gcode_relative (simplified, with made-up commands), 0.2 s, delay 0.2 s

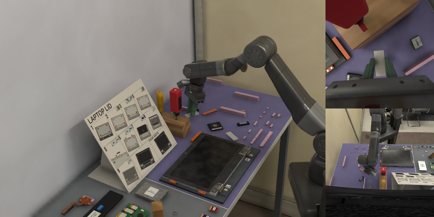R 452 537 61, -12 23 -97, 87 49 0, 25. Base. Camera -1283 527 1142, 85 7 -52, 4 -100 -7

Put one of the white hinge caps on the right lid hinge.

G91 G1 X-45.3 Y-38.8 Z0.2 A0.0 B0.0 C5.4 S18.8
